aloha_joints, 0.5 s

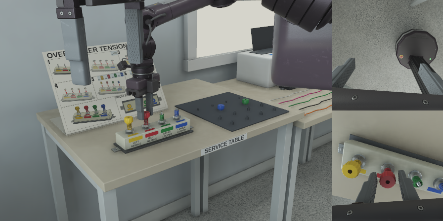R joints 90 22 -105 79 -75 2 155, 530 -104 943, 0 0 -100, -14 -99 0, 36. L joints 28 137 -10 131 -78 46 119, 286 394 1220, 0 0 -100, 0 -100 0, 110. Torso joints 808. Base. Camera 37 742 1308, 42 -84 -34, -90 -43 -3
[0.496, 2.393, -0.178, 2.280, -1.357, 0.811, 2.083, 1.00, 1.567, 0.392, -1.837, 1.383, -1.304, 0.043, 2.708, 0.33, 0.808, 0.000, 0.000, 0.000]

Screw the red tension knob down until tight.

[0.497, 2.394, -0.177, 2.279, -1.358, 0.813, 2.081, 1.00, 1.664, 0.360, -1.991, 1.413, -1.201, 0.143, 1.989, 0.33, 0.807, 0.000, 0.000, 0.000]
